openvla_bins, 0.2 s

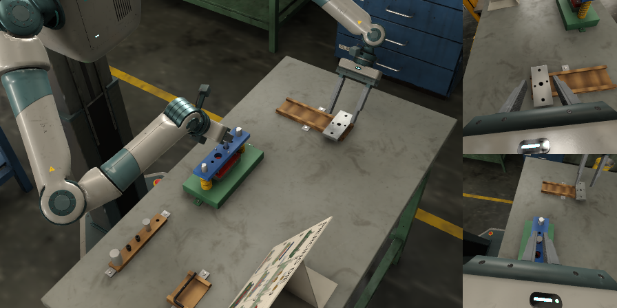R -17 -50 1496, 39 16 90, 81 40 -43, 15. L 348 -124 1650, -33 92 23, -81 -40 43, 70. Base. Camera 1214, -6 -67 -74

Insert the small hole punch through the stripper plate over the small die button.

129 136 136 128 128 128 0 128 128 128 128 128 128 139 128 128 128
